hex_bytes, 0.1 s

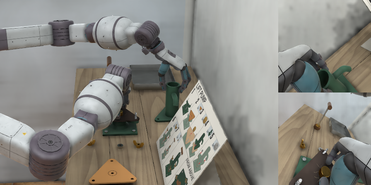R -66 879 1665, 1 100 5, 18 -5 98, 23, tips 24 28 133, 25 88 135, 9 54 92. L 152 805 1764, 0 100 1, -100 0 9, 48, tips 21 -23 153, 34 -90 154, 8 -91 154. Base. Camera 944, 0 43 90, 100 -1 0

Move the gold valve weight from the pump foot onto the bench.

7FF801807800800800CED800800800800800800800800800800800800800800800B99800800800800800800800800800800800800
